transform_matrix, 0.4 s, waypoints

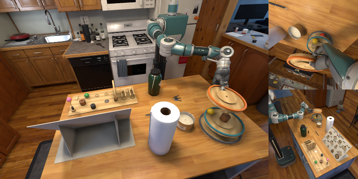R 730 3 232, 90 -43 -11, -10 5 -99, 4, tips 13 35 125, 24 52 126, 10 54 125, -10 43 56, -22 42 51. Base. Camera 1121 -534 667, -76 14 -64, 21 98 -4
matrix: -0.433 -0.104 0.895 0.730 -0.901 0.048 -0.430 0.003 0.002 -0.993 -0.114 0.232; gripper: 0.004; thumb: 0.013 0.035 0.125; index: 0.024 0.052 0.126; middle: 0.010 0.054 0.125; ring: -0.010 0.043 0.056; little: -0.022 0.042 0.051
base: 0.000 0.000 0.000

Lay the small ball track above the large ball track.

matrix: -0.348 -0.034 0.937 0.750 -0.937 0.001 -0.348 0.044 0.010 -0.999 -0.032 0.223; gripper: 0.000; thumb: 0.022 0.070 0.109; index: 0.019 0.033 0.118; middle: 0.004 0.039 0.117; ring: -0.010 0.042 0.056
